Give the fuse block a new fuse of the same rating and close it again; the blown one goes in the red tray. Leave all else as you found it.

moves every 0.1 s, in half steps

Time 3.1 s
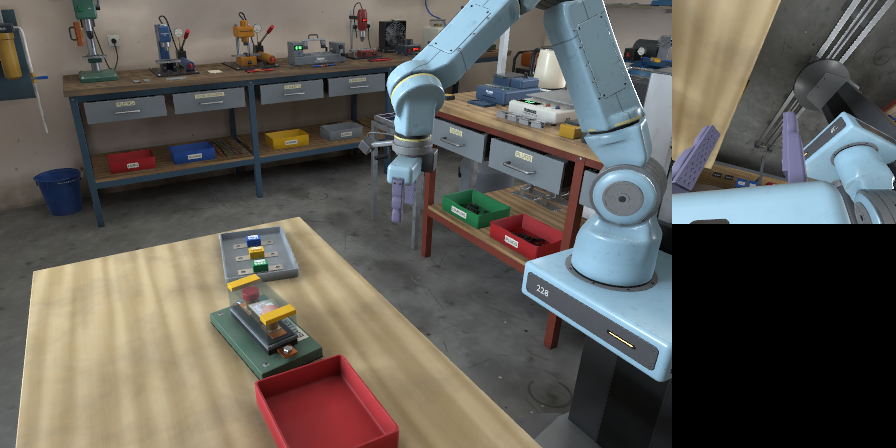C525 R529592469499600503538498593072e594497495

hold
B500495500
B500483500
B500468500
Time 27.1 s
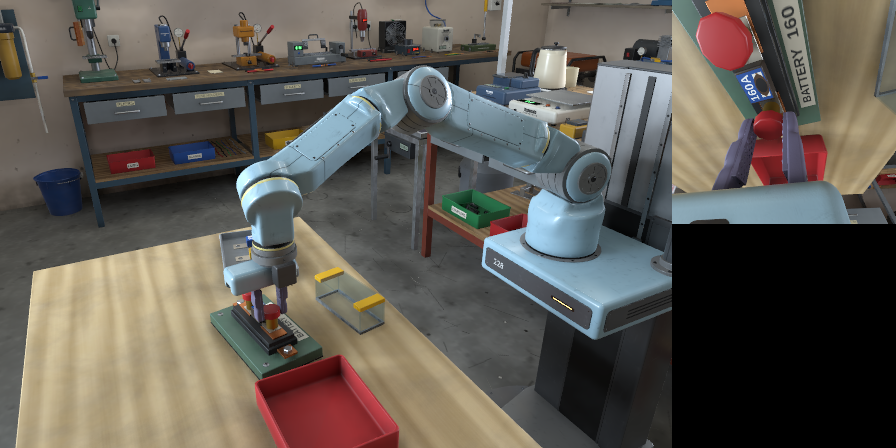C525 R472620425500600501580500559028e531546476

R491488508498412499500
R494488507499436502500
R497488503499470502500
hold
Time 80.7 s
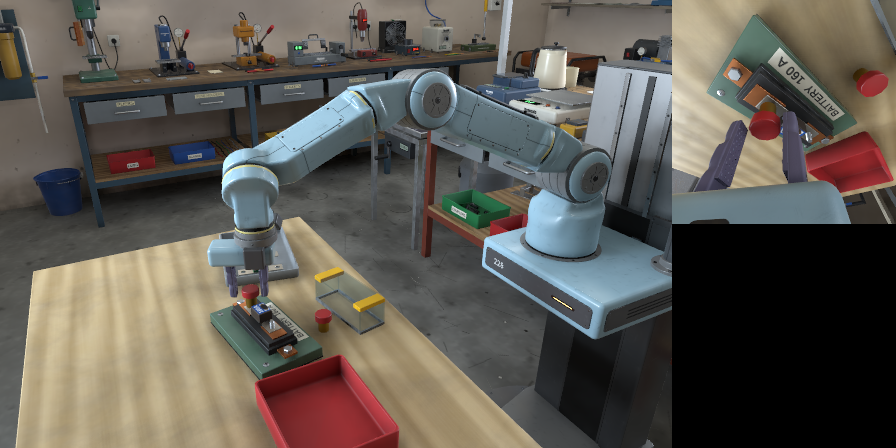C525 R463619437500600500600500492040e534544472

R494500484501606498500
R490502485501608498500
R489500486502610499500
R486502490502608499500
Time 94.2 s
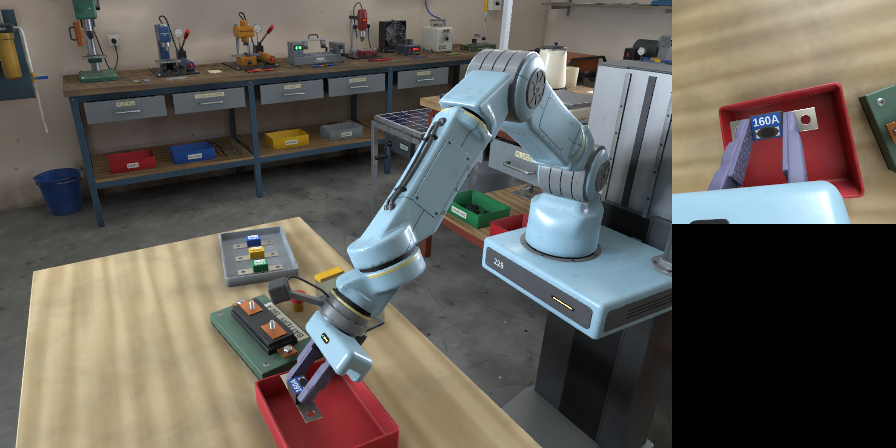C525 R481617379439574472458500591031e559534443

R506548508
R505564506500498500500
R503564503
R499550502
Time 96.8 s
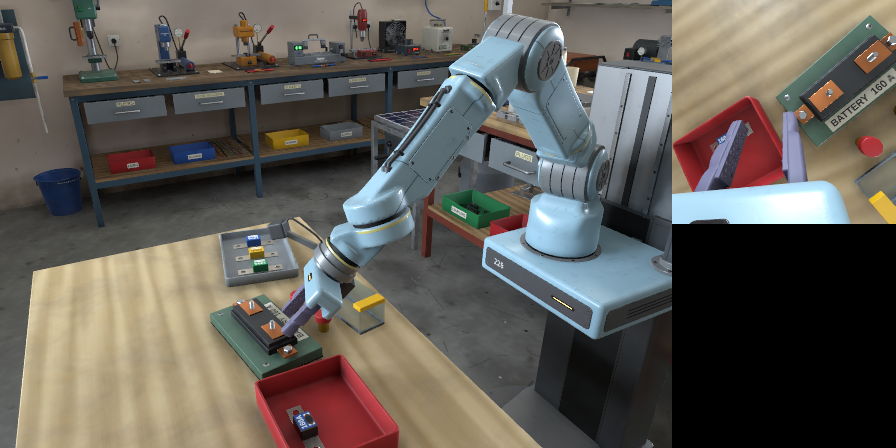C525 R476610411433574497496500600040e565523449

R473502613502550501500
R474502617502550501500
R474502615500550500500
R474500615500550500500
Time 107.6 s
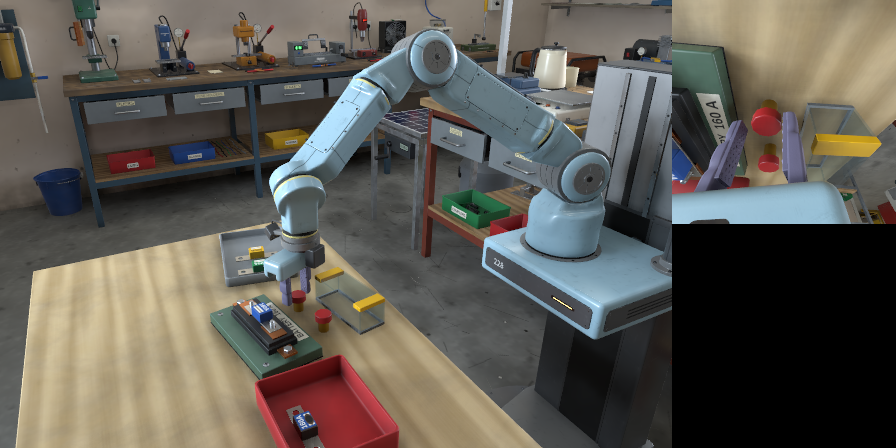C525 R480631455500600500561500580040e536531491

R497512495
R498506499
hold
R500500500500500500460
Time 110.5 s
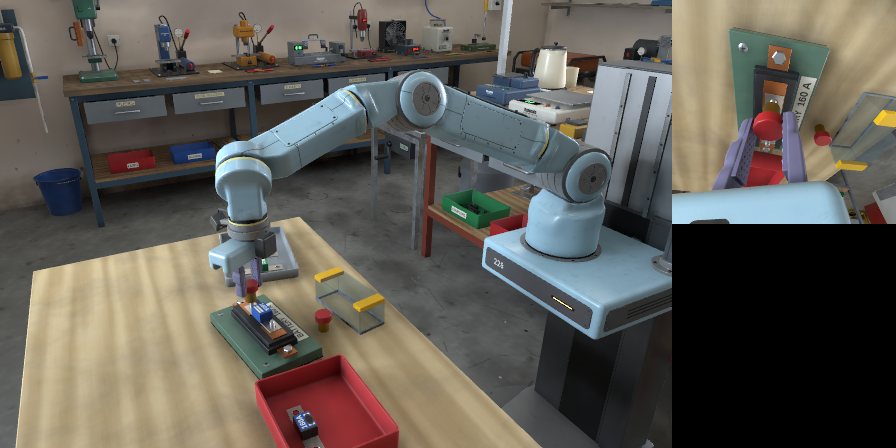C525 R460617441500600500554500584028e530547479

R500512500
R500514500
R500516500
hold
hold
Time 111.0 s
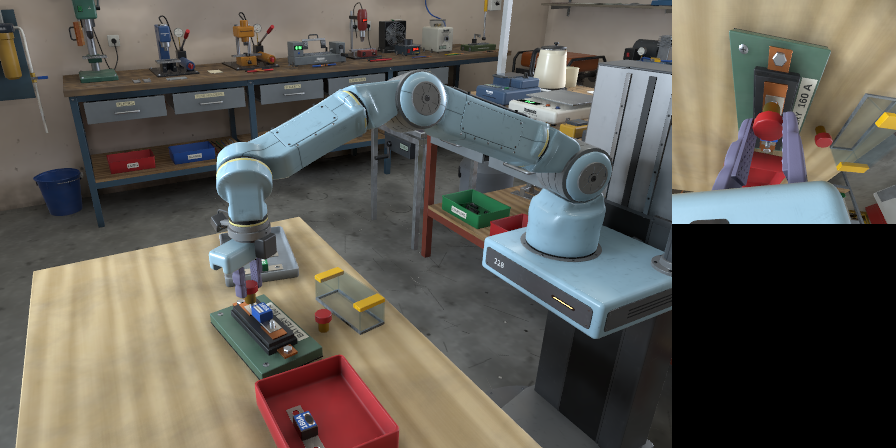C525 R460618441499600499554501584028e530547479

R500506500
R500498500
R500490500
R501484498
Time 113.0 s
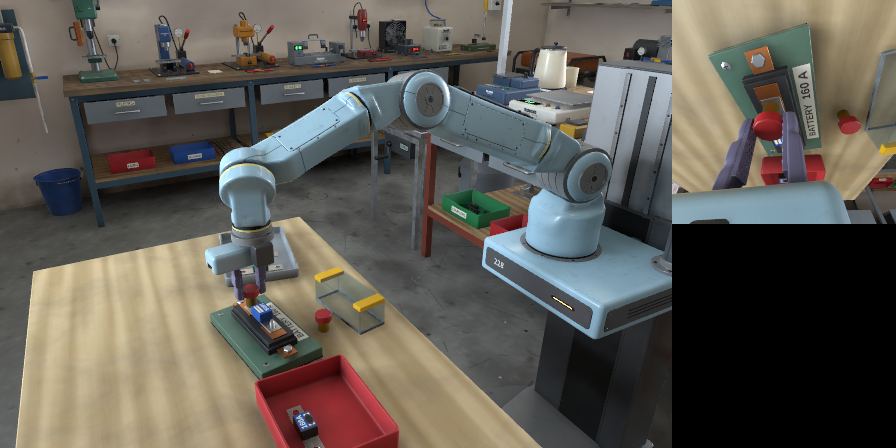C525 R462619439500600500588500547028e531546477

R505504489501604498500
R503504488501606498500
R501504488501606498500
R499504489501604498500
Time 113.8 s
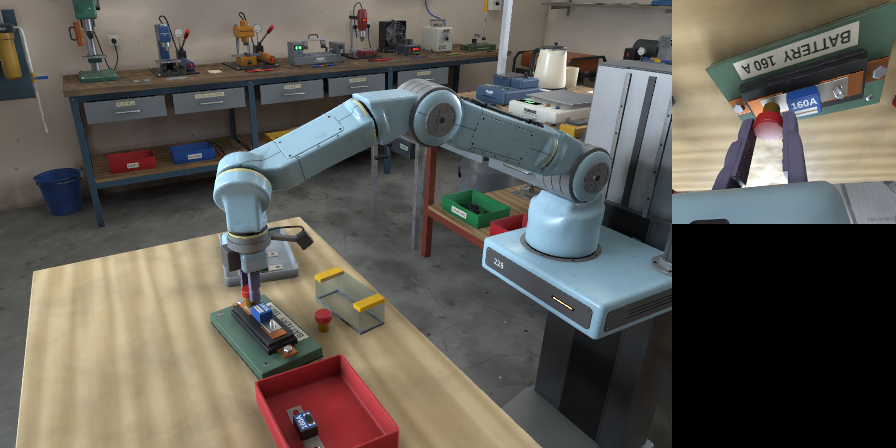C525 R460619434499600501542501409028e534549466

R488504497499610498500
R488504499499612498500
R489504503499612498500
R488504505499612498500
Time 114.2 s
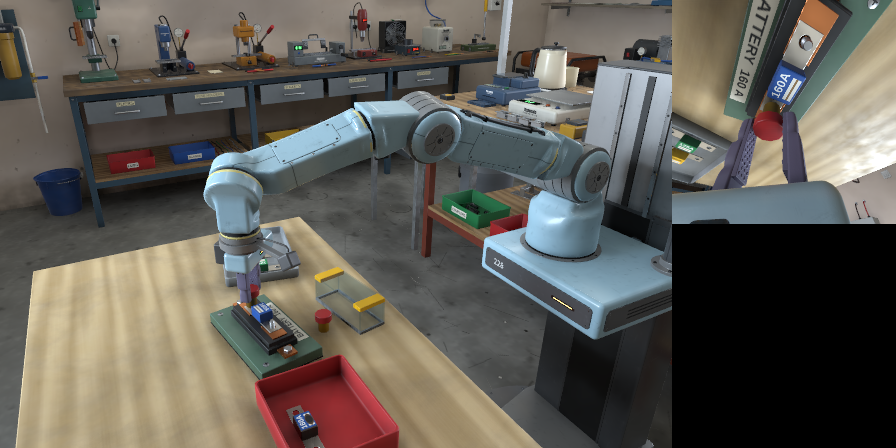C525 R457619434499600501462501408028e533554462

R490504507499614498500
R491504508498612499500
R495506511498610499500
R497506512498608499500
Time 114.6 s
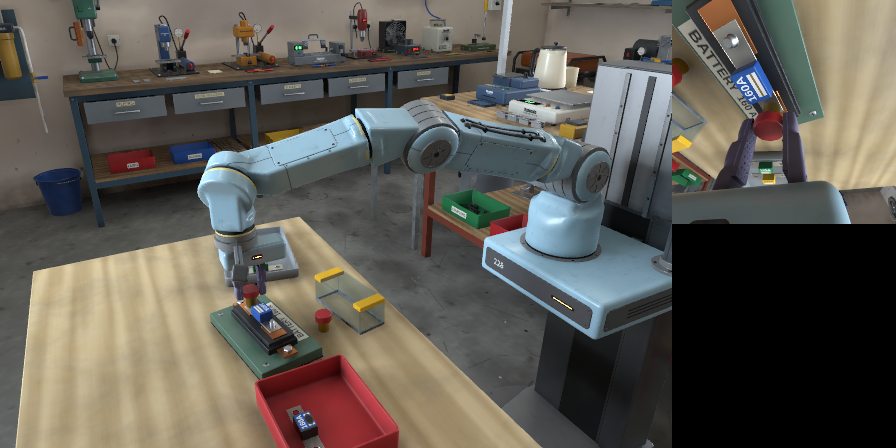C525 R455619436500600501410500457028e533558461

R499506512498606499500
R500506513501606498500
R503506511501608498500
R505506512501608498500
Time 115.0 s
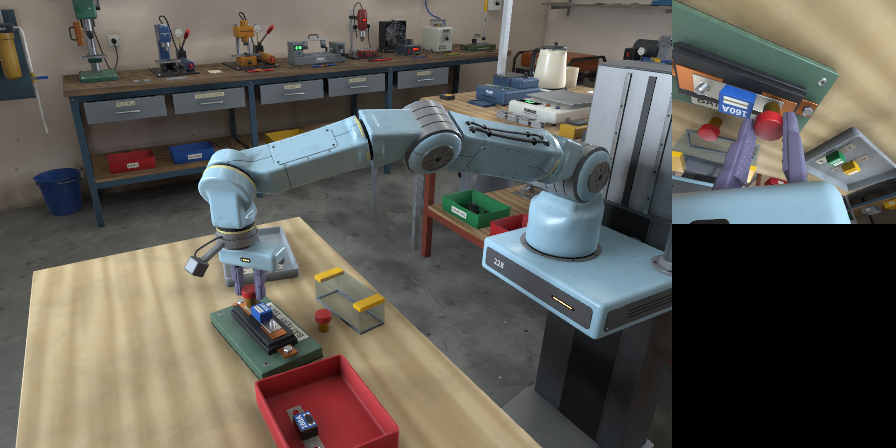C525 R455619439500600500410500545028e534558459

R507506510501604498500
R508506509501596498500
R507506504501572498500
R504506501500534500500
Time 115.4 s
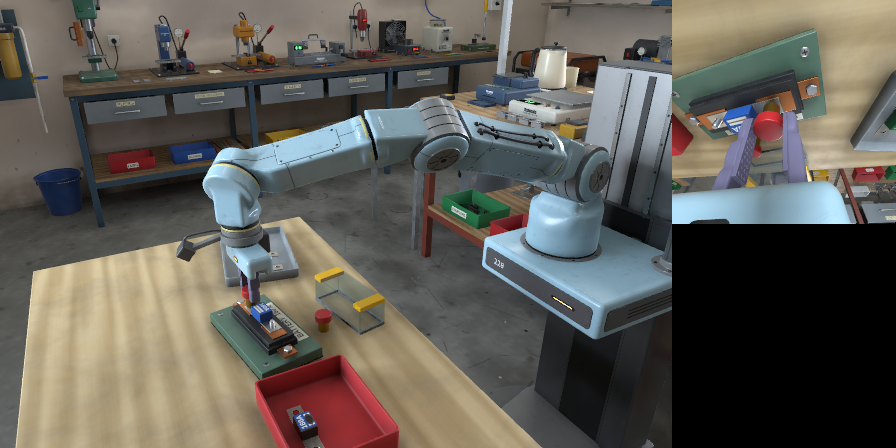C525 R457619441500600501451499587028e536556456

R502506501498512499500
hold
hold
R500506500501500498512
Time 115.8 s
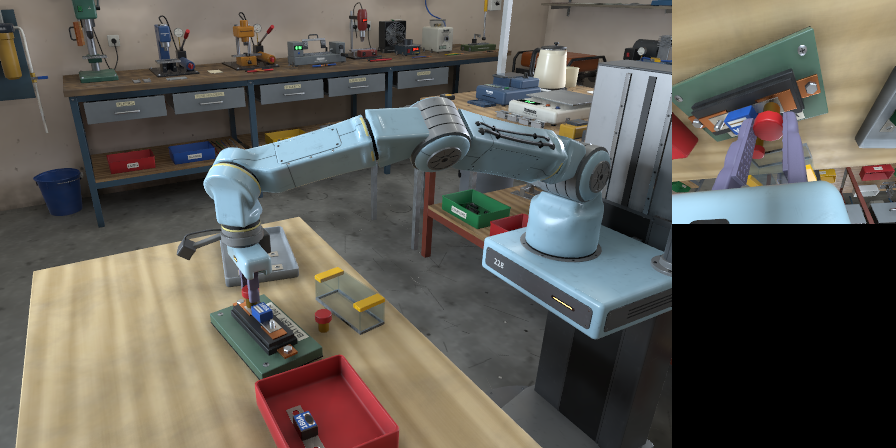C525 R457619441500600500454499589028e536556456

hold
hold
hold
R498498499498484499500
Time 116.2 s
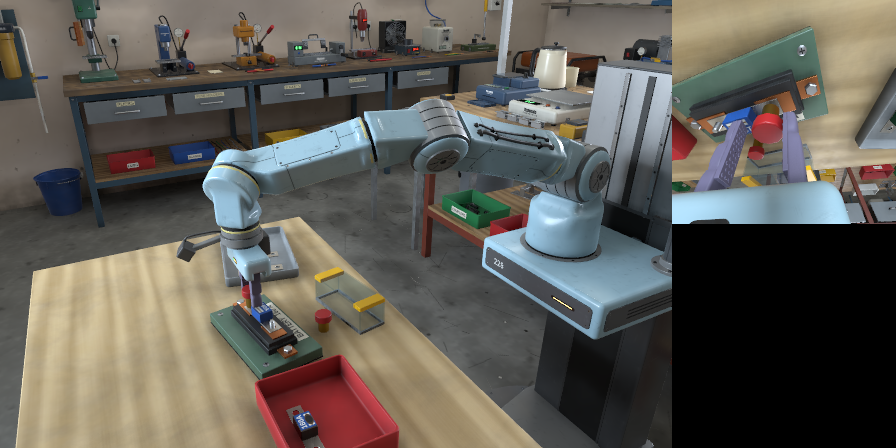C525 R457620441500600501454499589040e536556456

R492496500498452501500
R488496499499422502500
R488498492500404500500
R491500487500394500500
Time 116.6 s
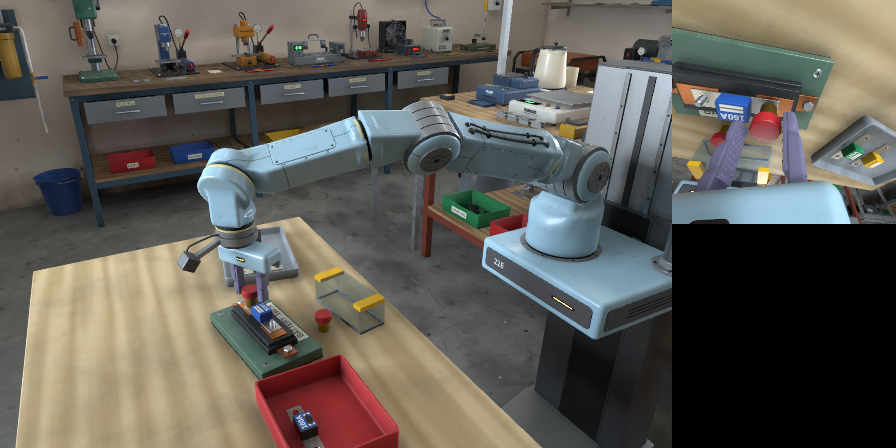C525 R455620439500600500410500544040e533558459

R494500486499394502500
R497498482499396502500
R501500484500396500500
R505500485500394500500
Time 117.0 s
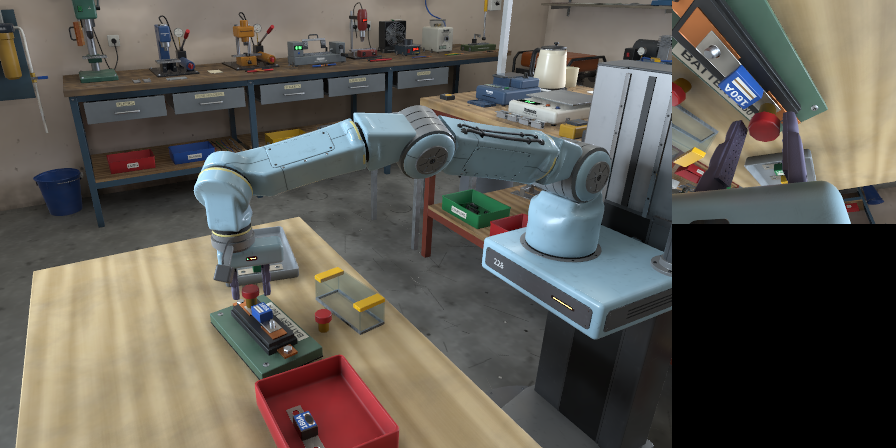C525 R454620436500600500403500476040e532560461

R509500484500394500500
R511500484500394500500
R514500487499390502500
R517498492499388502500
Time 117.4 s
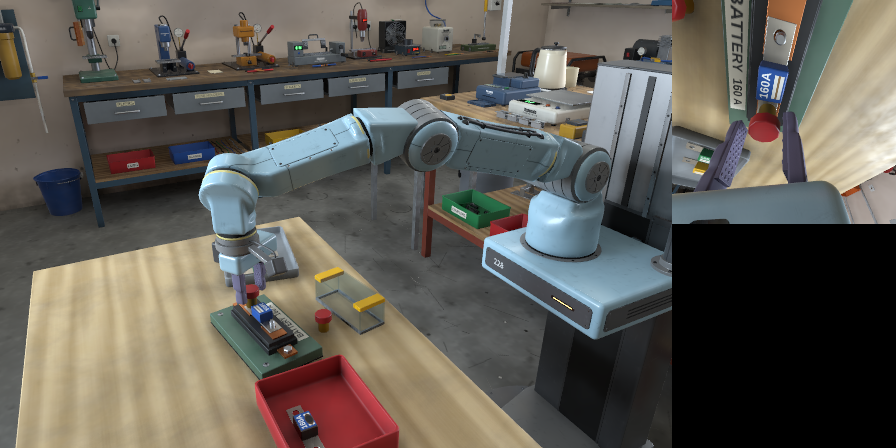C525 R456620433500600500451500413040e532557462

R518500495500392500500
R517502499500390500500
R518500503500390500500
R517498505499390502500
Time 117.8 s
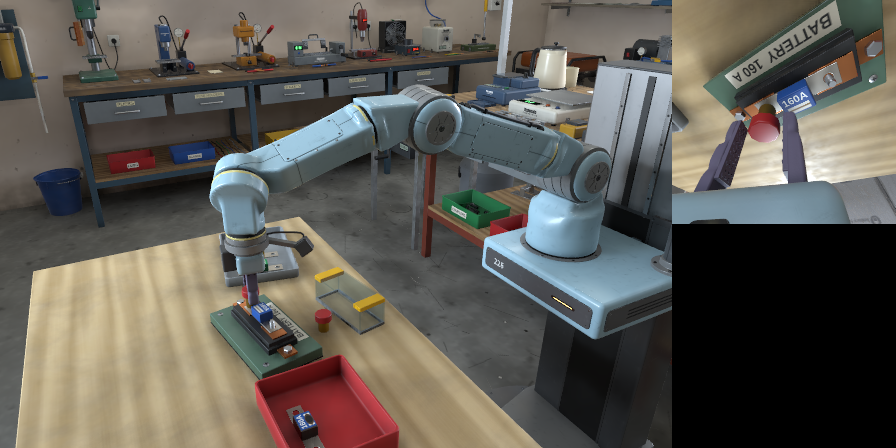C525 R461620433500600500541500409040e534551464

R516500509499390502500
R513500514500390500500
R510498515500392500500
R506500516499394502500
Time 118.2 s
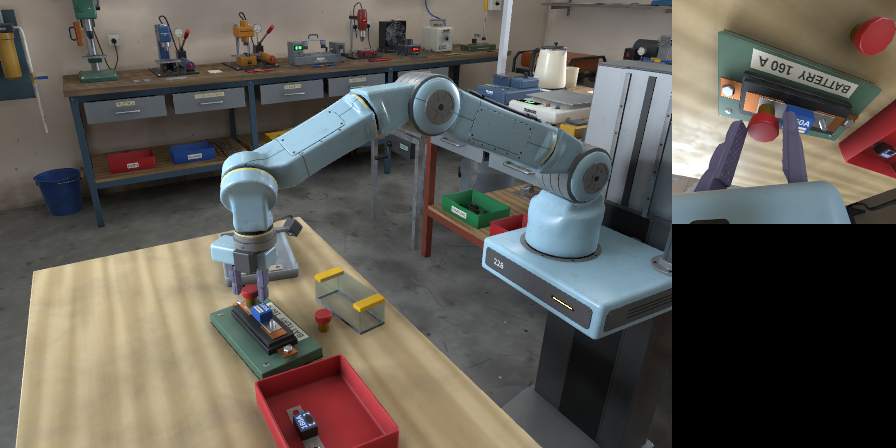C525 R463620436500600500595500469040e534546469

R503498518499394502500
R499500516500392500500
R497500518500394500500
R493500517500398500500
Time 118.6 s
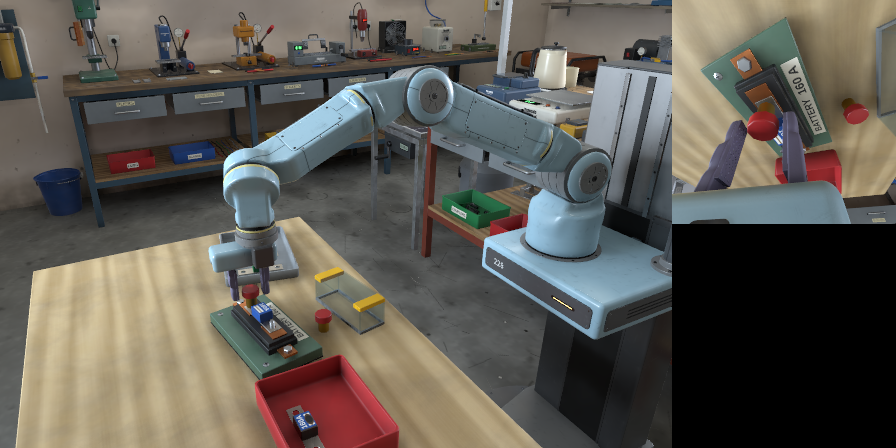C525 R463619440500600500588500547040e532544476

R490500514500400500500
R490502505500424500500
R490500499498450499460
R492498498498474499500
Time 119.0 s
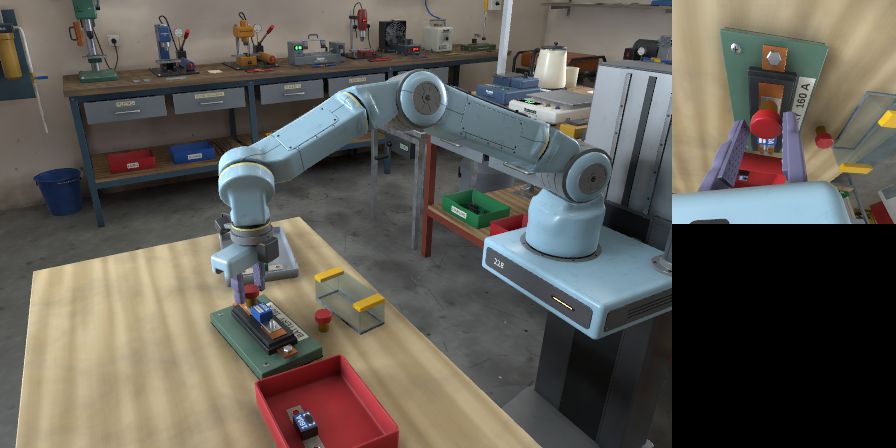C525 R461619441500600500556500583037e530547479

hold
hold
hold
hold
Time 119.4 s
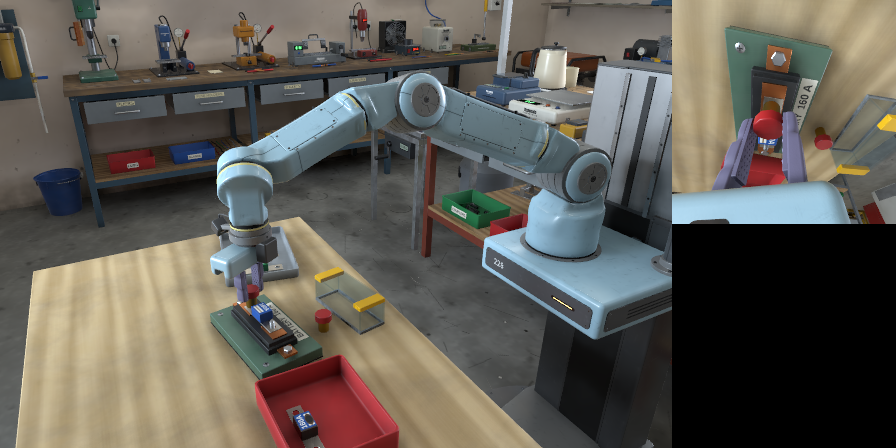C525 R461619440500600500553500585028e530547479

R502500501500504500500
R502500499502528501500
R506500495502562501500
R507502492500586500500
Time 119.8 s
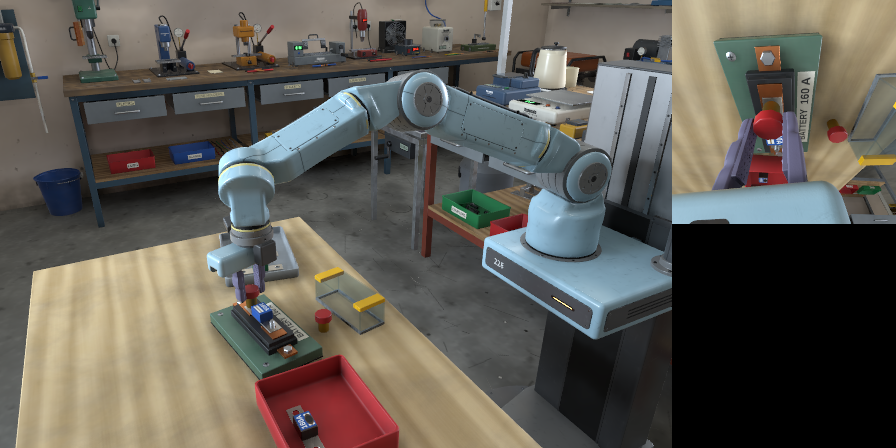C525 R461619440500600500577500564028e531547478

R507502490500598500500
R505502489501600498500
R503502488501602498500
R501502488502606499500
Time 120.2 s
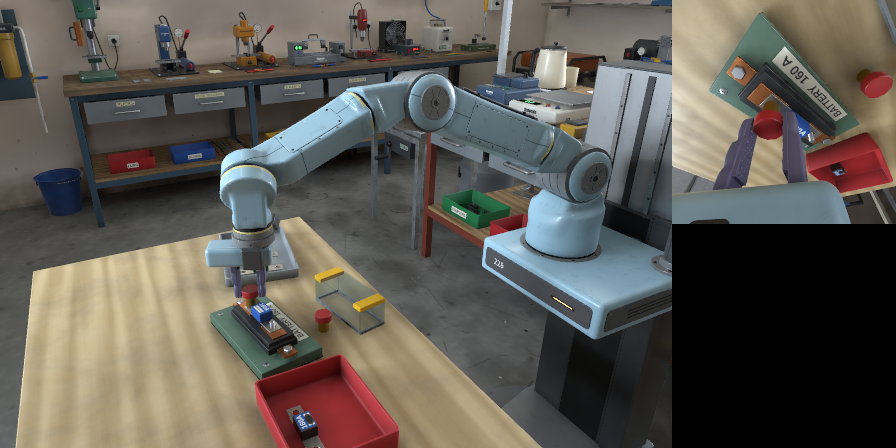C525 R462619437500600500600500493028e533545473

R499502489501606498500
R497502489501606498500
R495502490501608498500
R492502491501608498500
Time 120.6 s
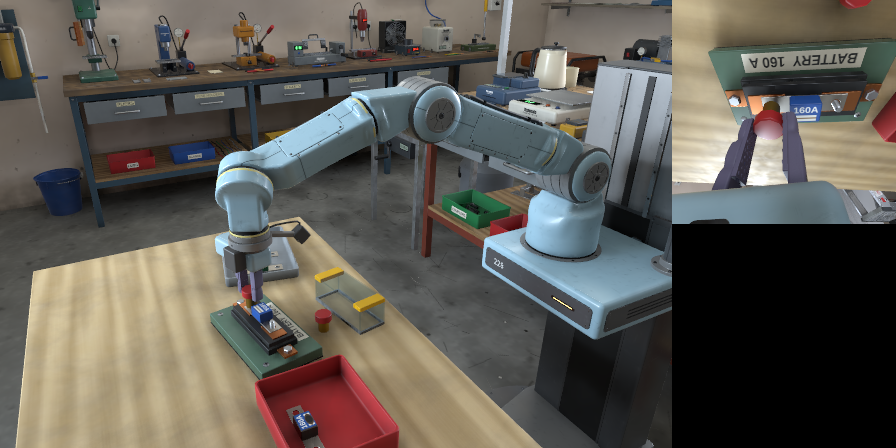C525 R461619435499600500563501423028e534548467

R491502495499610498500
R490502497499612498500
R490502499499612498500
R489502501499612498500
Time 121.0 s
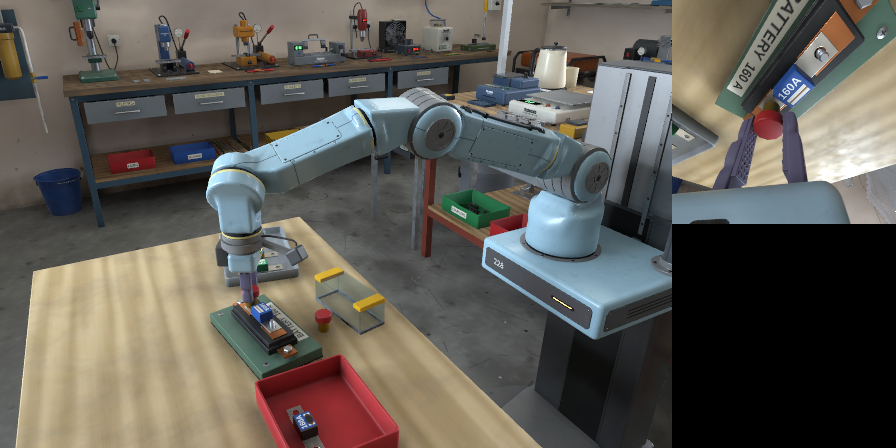C525 R458619434499600501485501401028e534552463

R491502503499610498500
R491502508499610498500
R493502508499612498500
R495502511499608498500
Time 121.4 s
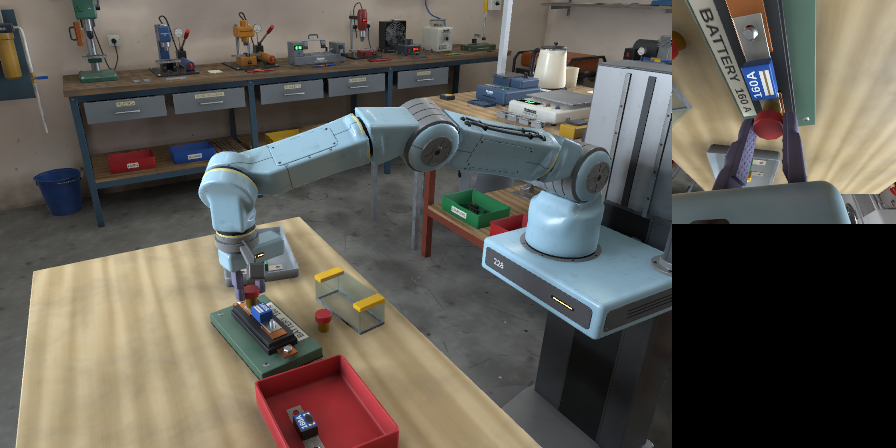C525 R456619435499600501422500437028e533557461

R497502512499606498500
R499502512501606498500
R503502511501608498500
R505502512501606498500
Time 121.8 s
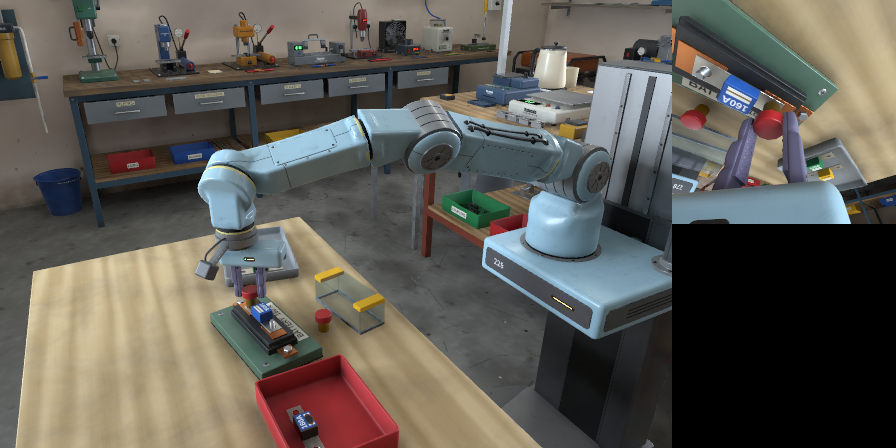C525 R455619438500600500403499523028e533558460

R507504510501606498500
R508504509499604498500
R510504507499596498500
R509504505499576498500
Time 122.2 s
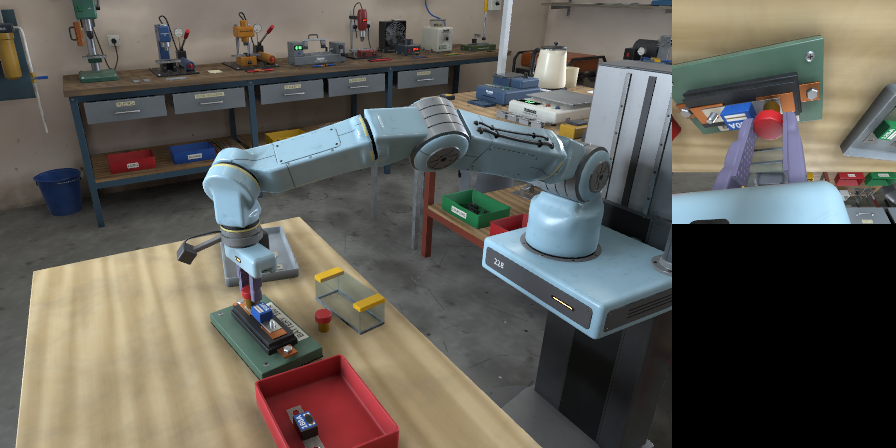C525 R457619440499600500444499583028e536556456

R506504502499540498500
hold
hold
R501502498499498498512
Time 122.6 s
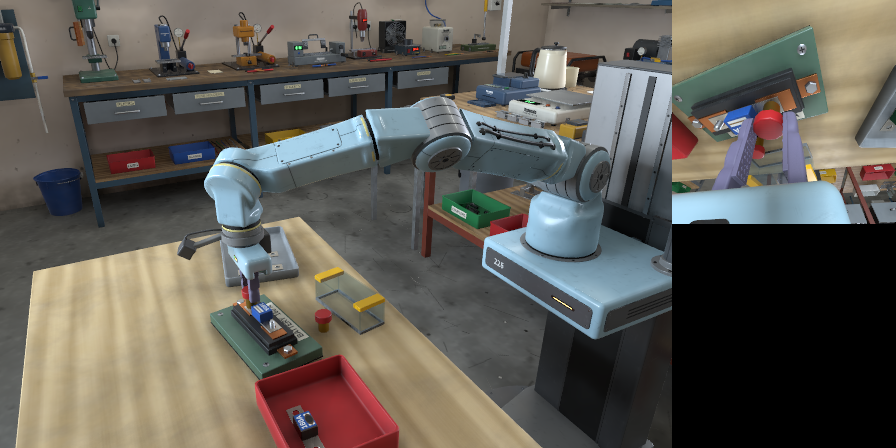C525 R457619441499600501454499589028e537556455

hold
hold
R502502499500500500500
R501502498500498500500
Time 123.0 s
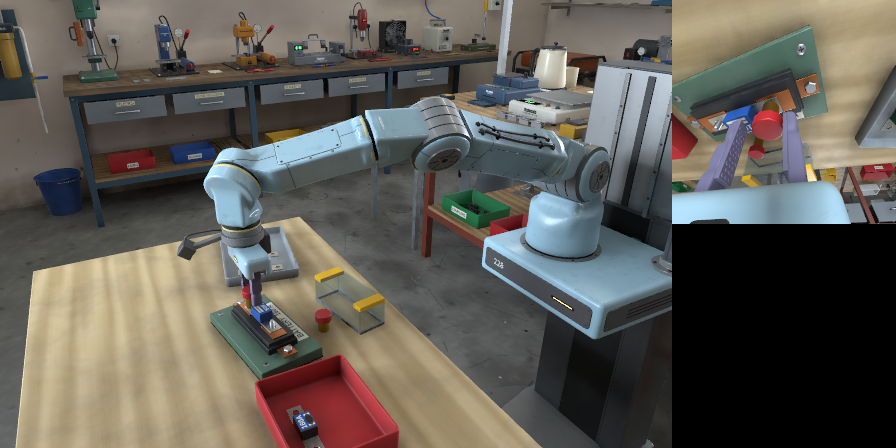C525 R457620441500600501454499589040e537556455

R496502499500474500500
R489500501498442499500
R487500496498414499500
R488500490500398500500
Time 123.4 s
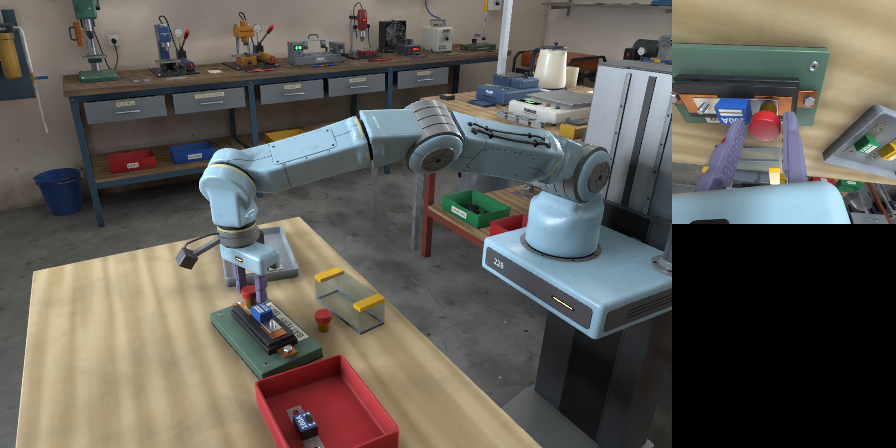C525 R455620440500600500418500557040e534557458

R492500485499392502500
R494500484499394502500
R497498482500394500500
R501500482500392500500
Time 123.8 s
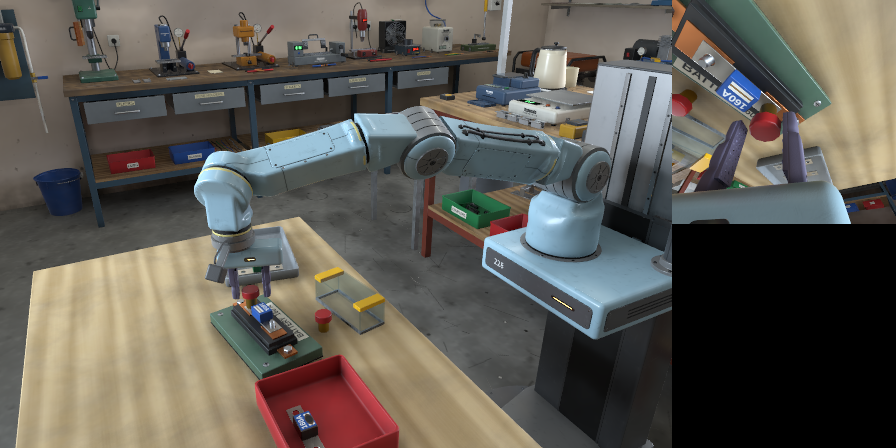C525 R454620436500600500402500480040e532560461

R506500485500392500500
R511500484499390502500
R512500487499392502500
R515500490500390500500
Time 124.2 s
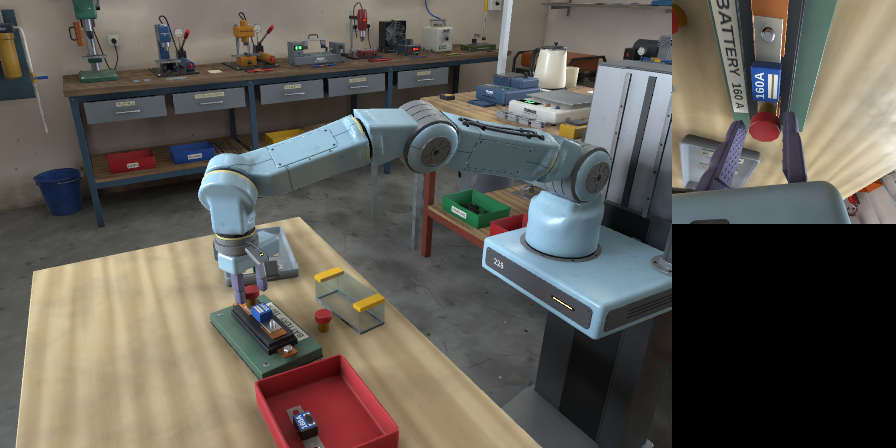C525 R456620434500600500448500414040e532558461

R517500492500390500500
R518500495500390500500
R518498501500390500500
R517500505500390500500
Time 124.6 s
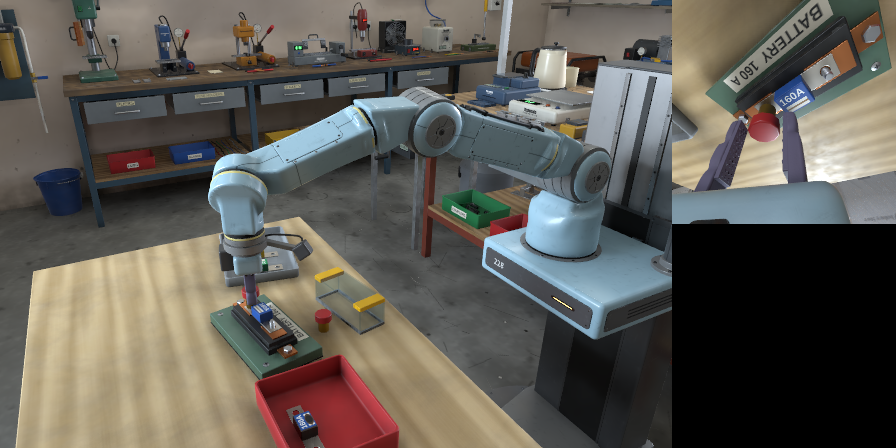C525 R460620433500600500529500404040e534552463

R517500507499390502500
R514498510499390502500
R511498514500392500500
R508500515500390500500
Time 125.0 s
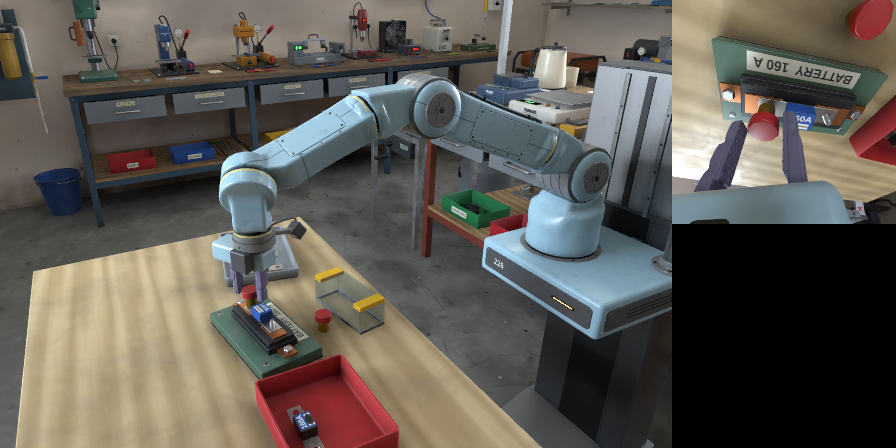C525 R463620435500600500591500458040e534546468

R506500516500392500500
R501500517499394502500
R499500518499394502500
R495500517500396500500
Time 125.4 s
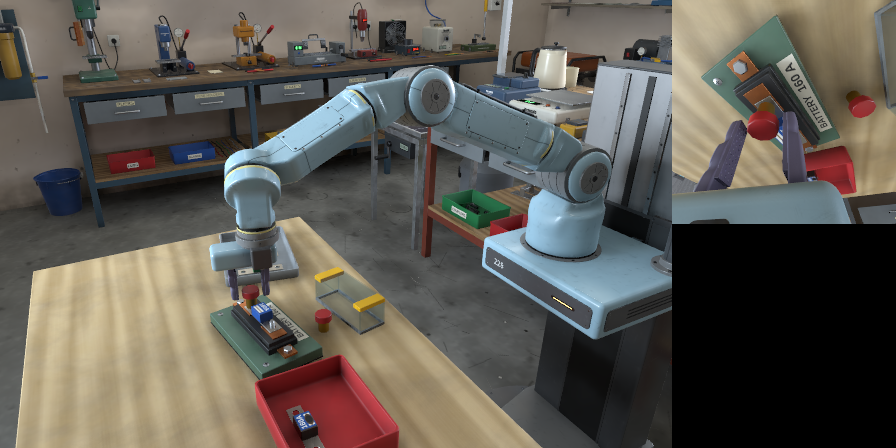C525 R463620439500600500596500527040e533544475

R492500514500400500500
R490502512498408499500
R490498505500432500500
R490500499500460500460
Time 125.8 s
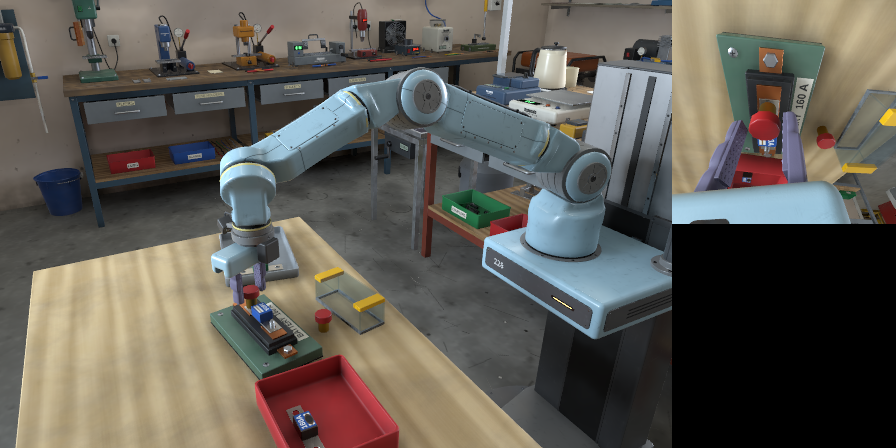C525 R461620441500600500557500582040e531546479

R495500494500484500500
R498500499500496500500
hold
R500500500
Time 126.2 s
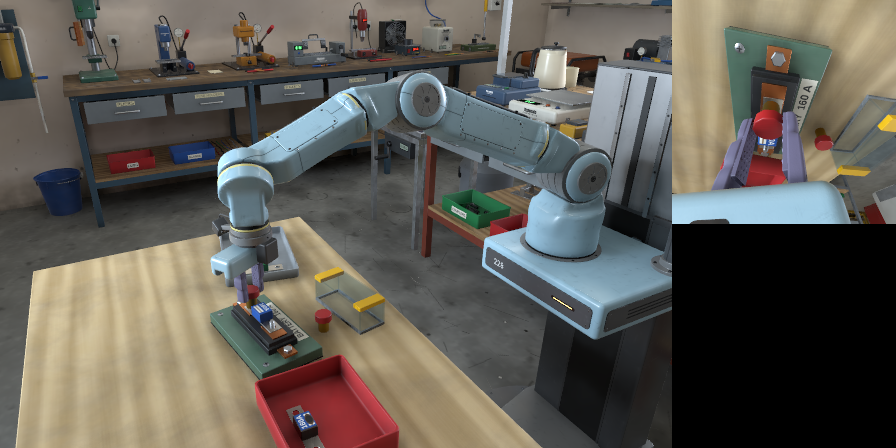C525 R461620440500600500553500585028e530547479

hold
R502500501500510500500
R505500497500542500500
R506500493500572500500
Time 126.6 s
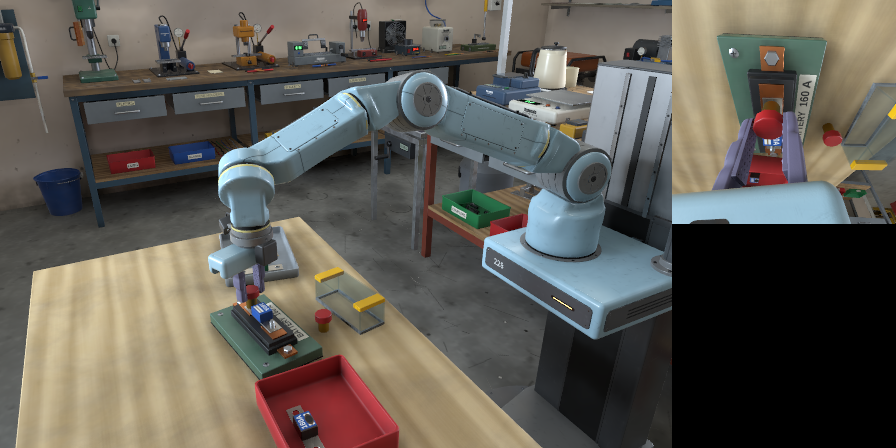C525 R461620440500600500570500572028e530547478

R507502492500590500500
R505502489500600500500
R503502488501604498500
R501502488501602498500
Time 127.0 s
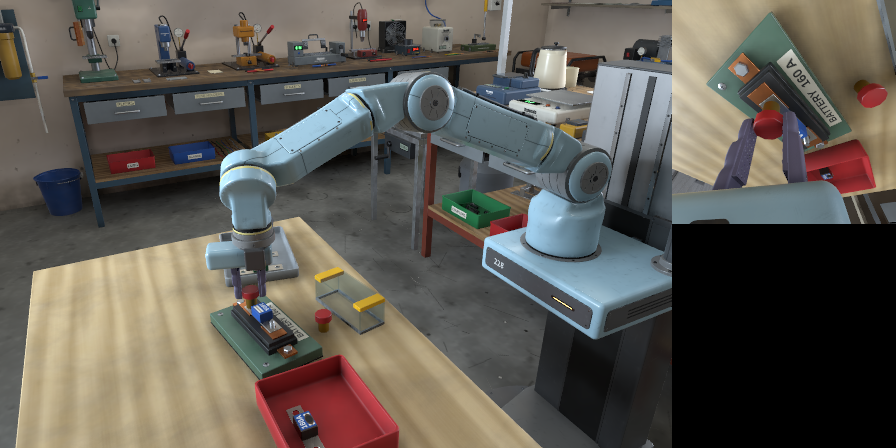C525 R462620438500600500600500506028e532546473

R500502487500608500500
R497502489501612498500
R495502490501610498500
R494502492501608498500
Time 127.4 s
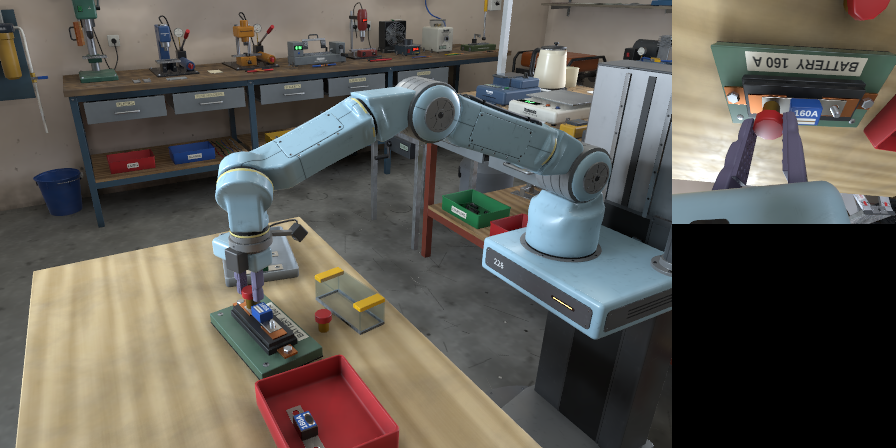C525 R461620435499600500571501430028e534548468

R492502493501608498500
R491502495501612498500
R490502499499610498500
R489502501499612498500
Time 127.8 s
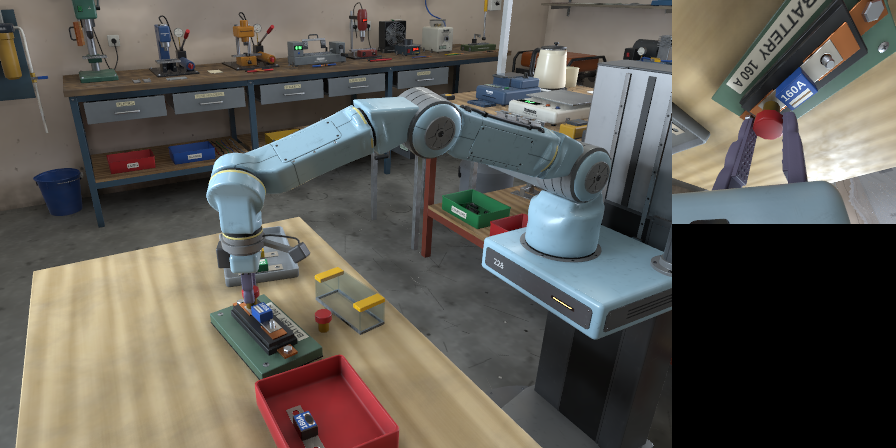C525 R458620434499600500496500400028e534552463

R491502503499610498500
R490502505499612498500
R493502508499610498500
R493502508501612498500
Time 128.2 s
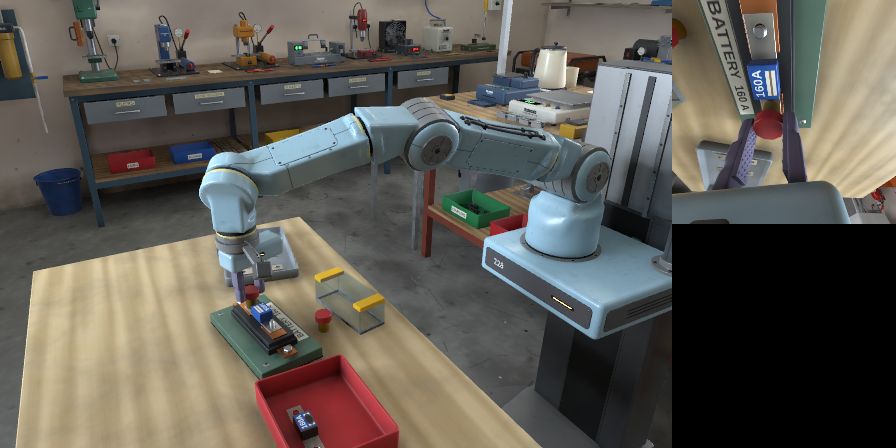C525 R456620435500600500422500437028e533557461

R497502512501608498500
R499502512500606500500
R501502511501604498500
R503502511499604498500
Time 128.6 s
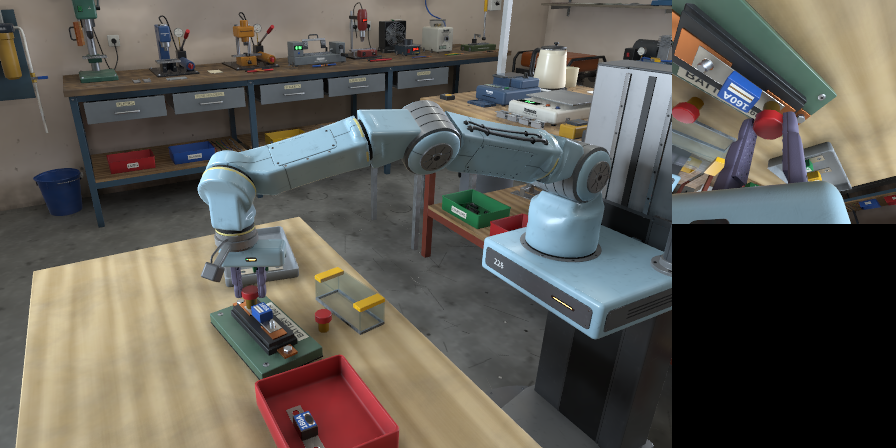C525 R455620438499600501401499512028e533558460

R505502512499608498500
R507504510501608498500
R510504509501600498500
R511504505499590498500
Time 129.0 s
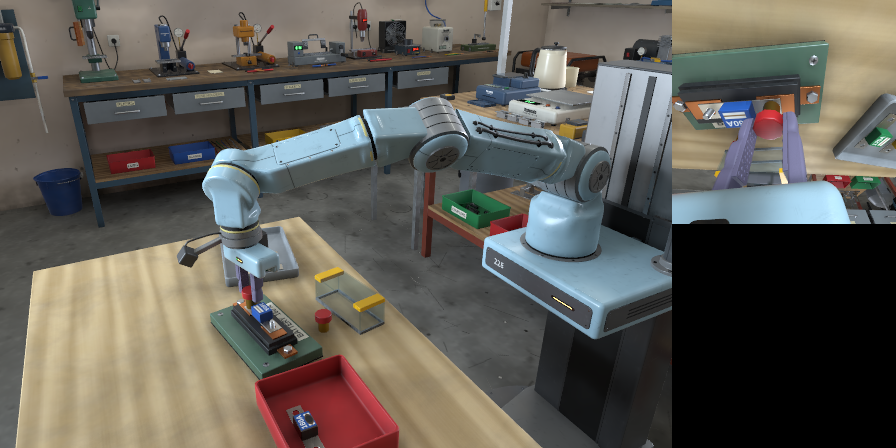C525 R457620440499600501438499579028e536556456

R507504504499560498500
R504504501499524498500
hold
hold
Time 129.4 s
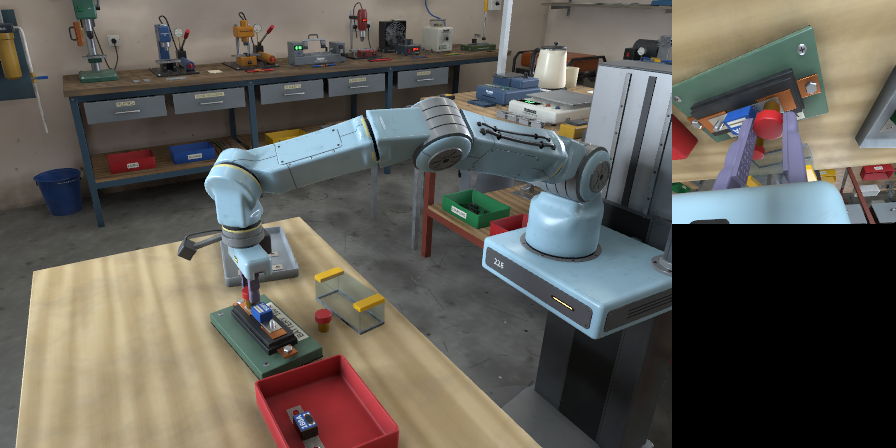C525 R457620441499600501454499589028e537556455

R501504498499498498512
hold
R501502498
hold
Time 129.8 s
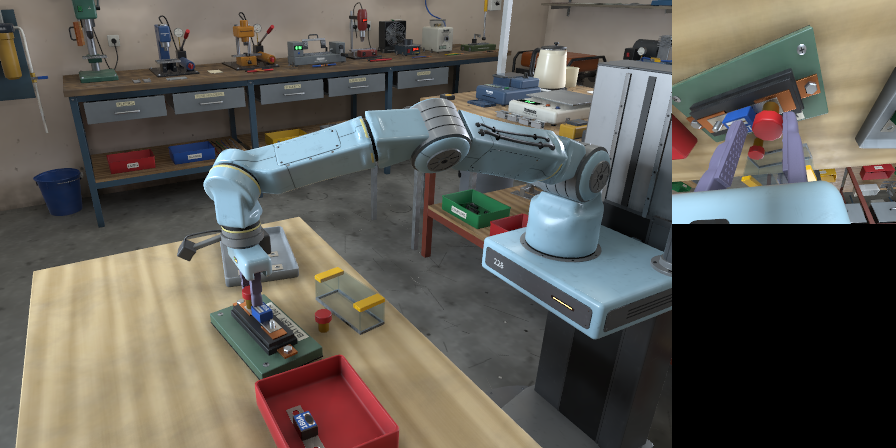C525 R457620441500600500454500589040e536556455

R498500499500488500500
R494500500500458500500
R488500499498428499500
R487500494498404499500
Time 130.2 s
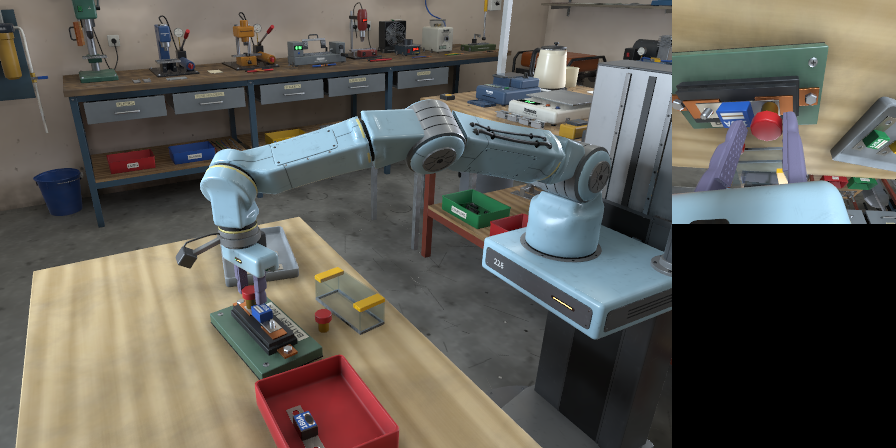C525 R455620440500600500424500565040e535557457

R489500488499396502500
R492500483499396502500
R496500484500396500500
R501500484500394500500
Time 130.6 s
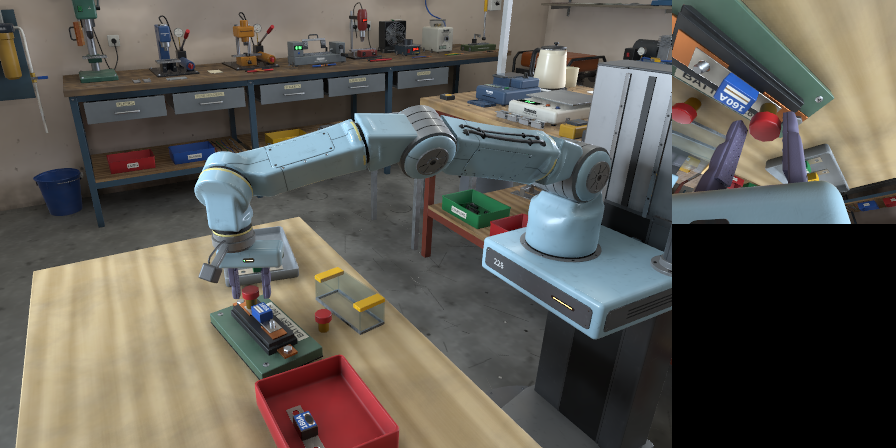C525 R454620437500600500400500490040e532560461

R503500482500390500500
R507500483499390502500
R511500484499390502500
R516498488500390500500
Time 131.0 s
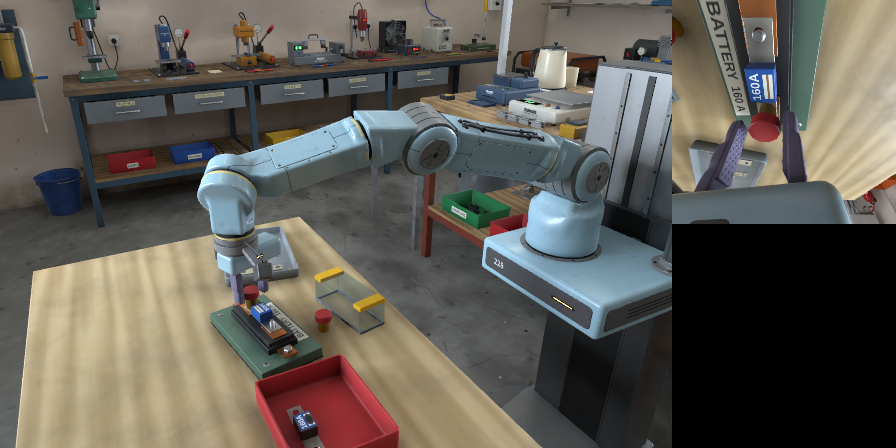C525 R456620434500600500433500426040e532559461

R515500492500392500500
R516502496500392500500
R520498497500390500500
R518500501499392502500
